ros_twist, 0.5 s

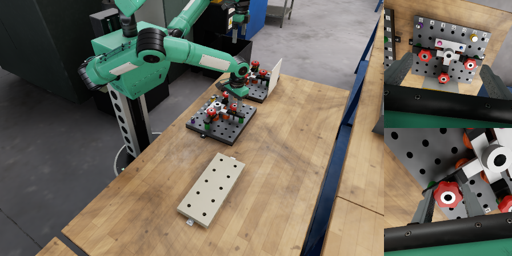R 594 126 109, 0 0 -100, -97 23 0, 44. L 386 453 285, 0 -1 -100, -18 98 0, 110. Base. Camera 1071 -683 824, -50 54 -67, 75 66 -4

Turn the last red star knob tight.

right_twist: {linear: {x: -0.001, y: 0.001, z: -0.003}, angular: {x: 0.00, y: 0.00, z: 0.61}}
right_gripper: {position: 0.059}
left_twist: {linear: {x: 0.000, y: 0.000, z: 0.000}, angular: {x: 0.00, y: 0.00, z: 0.00}}
left_gripper: {position: 0.110}
cmd_vel: {linear: {x: 0.000, y: 0.000}, angular: {z: 0.000}}
